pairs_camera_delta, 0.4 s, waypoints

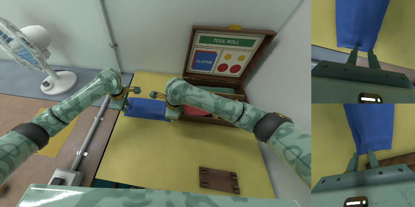R 63 55 589, -5 47 88, 13 -87 47, 30. L -147 21 617, 8 50 87, -15 86 -48, 30. Base. Head 3 54. Camera 1328, 0 -58 -81

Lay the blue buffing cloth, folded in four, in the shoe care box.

R: position x=+0 y=-5 z=-8 rotation rx=+0.2 ry=-0.1 rz=-0.3 | L: position x=-1 y=-4 z=-8 rotation rx=-0.1 ry=+0.4 rz=-0.2 | base forward=+0 left=+0 turn_left=+0.0 | head pan=+0.1 tilt=+0.0
